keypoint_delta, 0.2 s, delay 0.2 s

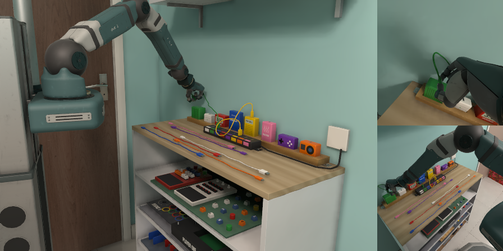R 28 267 1580, -11 88 46, 85 -16 50, 0, tips 14 37 105, 19 56 108, 6 45 63. Base. Camera 376, 0 24 97, 100 -1 0

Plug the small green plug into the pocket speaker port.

R495493496500500500499500500t508525483i506476482m500500500 B500500500
